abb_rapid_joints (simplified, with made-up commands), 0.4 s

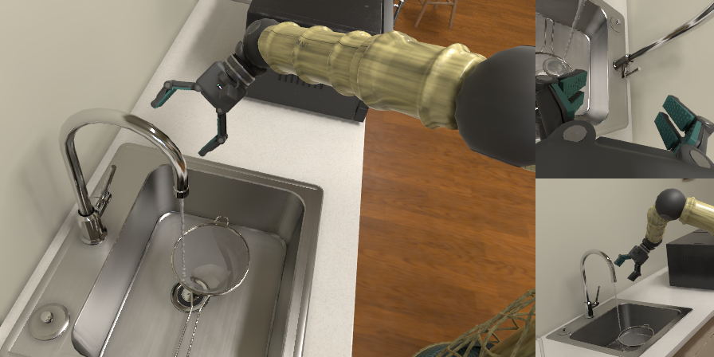R joints 119 10 -70 99 -66 75 -154, 664 -802 1116, 75 -6 -66, 38 -78 50, 112. Torso joints 688. Camera 941 -231 1719, -45 -48 -75, -82 56 13
MoveAbsJ [118.7,10.4,-70.4,98.9,-66.3,75.0,-153.9], v10, fine, tool0;
g_MoveTo 112.0;
Set_torso [688.4];

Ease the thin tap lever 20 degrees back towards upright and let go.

MoveAbsJ [118.7,10.3,-70.4,99.2,-66.3,75.1,-153.9], v10, fine, tool0;
